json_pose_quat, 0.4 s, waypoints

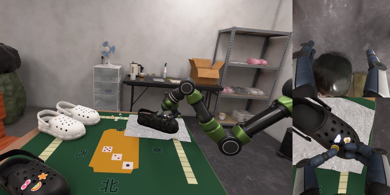R 600 -420 835, -8 -48 -88, -96 -21 20, 17, tips 0 -17 130, 12 16 131, -12 16 130. L 564 221 372, 20 0 -98, -98 0 -20, 126, tips 0 75 145, 12 -74 147, -12 -74 147. Camera 777 384 1192, -6 -95 -29, -100 3 8
{"right": {"position": [0.600, -0.420, 0.835], "rotation": [0.219, 0.767, -0.590, 0.120], "gripper": 0.017, "thumb": [0.000, -0.017, 0.130], "index": [0.012, 0.016, 0.131], "middle": [-0.012, 0.016, 0.130]}, "left": {"position": [0.564, 0.221, 0.372], "rotation": [0.072, -0.704, 0.703, -0.072], "gripper": 0.126, "thumb": [0.000, 0.075, 0.145], "index": [0.012, -0.074, 0.147], "middle": [-0.012, -0.074, 0.147]}}

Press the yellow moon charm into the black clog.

{"right": {"position": [0.600, -0.421, 0.831], "rotation": [0.220, 0.767, -0.590, 0.119], "gripper": 0.016, "index": [0.012, 0.017, 0.131]}, "left": {"position": [0.564, 0.220, 0.372], "rotation": [0.077, -0.703, 0.703, -0.078]}}
